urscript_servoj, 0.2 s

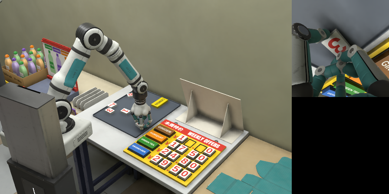R joints 26 29 121 0 30 86, 460 -196 21, 0 0 -100, -39 -92 0, 41, tips 0 -44 145, -14 4 117, 12 17 147, -11 18 146, 20 7 91. Torso joints 666. Base. Camera -870 -1069 1173, 72 45 -52, 51 -86 -4
servoj([0.4600, 0.5075, 2.1035, 0.0085, 0.5261, 1.5029])
rq_move(188)
set_thumb([0.000, -0.044, 0.145])
set_index([-0.014, 0.004, 0.117])
set_middle([0.012, 0.017, 0.147])
set_ring([-0.011, 0.018, 0.146])
set_little([0.020, 0.007, 0.091])
set_torso([0.666])
set_base([0.000, 0.000, 0.0000])

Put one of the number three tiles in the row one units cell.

servoj([0.4805, 0.4544, 2.0930, 0.0075, 0.5907, 1.4138])
rq_move(212)
set_thumb([0.000, -0.034, 0.142])
set_index([-0.017, 0.006, 0.113])
set_middle([0.009, 0.011, 0.144])
set_ring([-0.008, 0.011, 0.143])
set_little([0.020, 0.007, 0.093])
set_base([0.000, 0.000, 0.0002])
